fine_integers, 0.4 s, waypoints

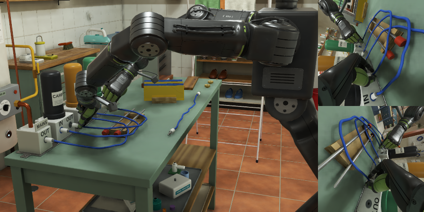R 660 -77 48, 52 0 -86, 0 100 0, 3, tips 15 33 125, 16 58 126, 6 43 74, -10 40 66, -21 39 60. L 659 145 49, 52 0 -86, -1 100 0, 1, tips 15 -35 124, 16 -58 126, 6 -44 75, -10 -40 66, -21 -39 60. Base. Camera 33 1179 474, 30 -91 -29, -95 -31 -1
65964,-7701,4837,20,25999,-27,294,1540,3287,12471,1589,5845,12565,605,4317,7424,-970,4022,6580,-2096,3906,5983,65879,14514,4913,-98,26003,-24,130,1519,-3463,12426,1609,-5815,12563,649,-4372,7451,-980,-4013,6589,-2141,-3884,5982,0,0,0

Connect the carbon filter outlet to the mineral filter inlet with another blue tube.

65967,-7689,4798,18,25994,-27,0,1449,3526,12372,1653,4984,12490,597,4320,7437,-975,4011,6576,-2068,3911,5992,66673,14469,5002,-99,25999,-27,0,1493,-4144,12452,1599,-5476,12597,645,-4382,7452,-981,-4006,6570,-2119,-3882,5991,21,-2,-1
